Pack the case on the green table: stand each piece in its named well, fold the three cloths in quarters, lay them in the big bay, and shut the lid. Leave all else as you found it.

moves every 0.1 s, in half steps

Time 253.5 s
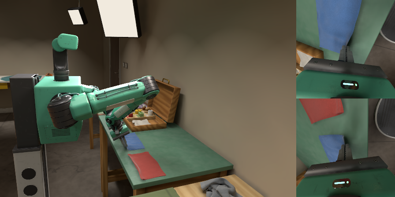C514 R470663573535593513412537469004e501554514 L456662617535593512413537469006e388601689

R487494495499500504500 L487494495499500504500
R483492492496500509508 L483490492498500508508
R482488490495500513500 L482488490495500513500
R479484492494500517506 L482484490494500517506
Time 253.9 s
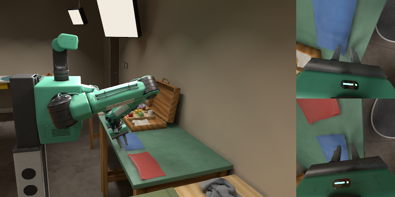C514 R467662573531594511411533469031e501554512 L453661616531594511411533468031e388600689

R483480492494500521500 L485478493494500521500
R489472496493500523500 L489472494491500523500
R497464495491500525500 L496462497491500525500e520474502
R500460498491500523500e509486465 L500458498493500523500
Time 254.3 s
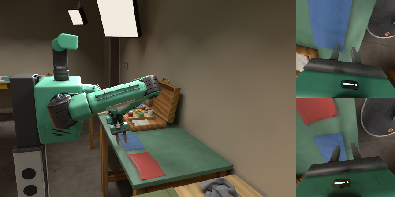C514 R464657572516599506407517467037e504552505 L450656615516599505407517467037e391596689

R502472498495500515500 L502470498495500515500
R498488498
hold
hold
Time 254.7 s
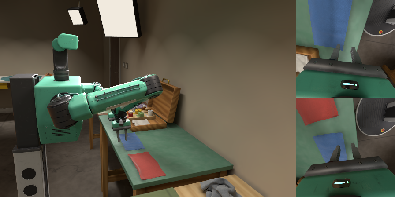C514 R464653572507600502406507467037e504551503 L451652616507600502406507467037e393594689

R513490478 L503494495500490500524
R528480455500500502500 L511490494500482502500
R539472437499500506500 L518486493500474502500
R547466428499500506500 L520486494499468504500
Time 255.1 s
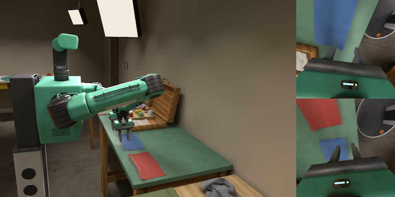C514 R470649564505600502406505467037e507549492 L453650615506600503411506456061e396595689

R549462422499500506500e505478397 L520484494497466504500
R549464422499500506500e499478396 L520484494497468504500
R548468424497500505500 L520486492497468504500
R551474423 L520488490497466504540
